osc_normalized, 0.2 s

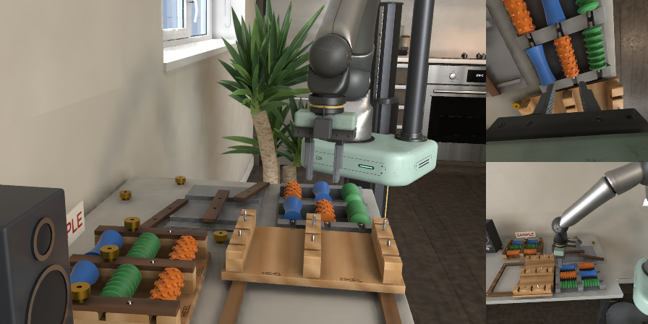R 520 195 121, 2 1 -100, -34 94 0, 40. Base. Camera 1411 676 409, -77 -58 -26, -61 80 2

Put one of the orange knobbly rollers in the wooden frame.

[-0.168, -0.033, -0.072, -0.015, 0.027, 0.261, 0.02, 0.000, 0.000, 0.000]
